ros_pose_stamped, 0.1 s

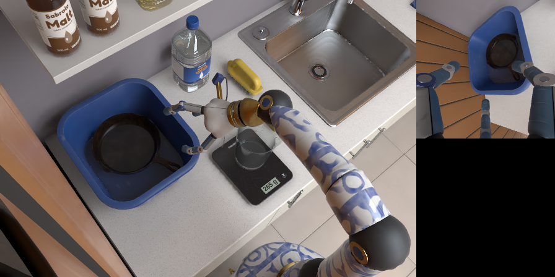R 545 50 304, 60 48 -64, -50 -41 -77, 103, tips 0 -60 147, 52 30 147, -51 30 147. Camera 157 349 1188, 32 -32 -89, -62 -78 6
pose: {position: {x: 0.5450, y: 0.0496, z: 0.3036}, orientation: {x: -0.819, y: 0.389, z: -0.183, w: 0.380}}
gripper: {position: 0.1032}
thumb: {thumb_x: 0.0000, thumb_y: -0.0596, thumb_z: 0.1467}
index: {index_x: 0.0519, index_y: 0.0301, index_z: 0.1466}
middle: {middle_x: -0.0513, middle_y: 0.0297, middle_z: 0.1468}

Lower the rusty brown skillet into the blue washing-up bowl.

finished: true
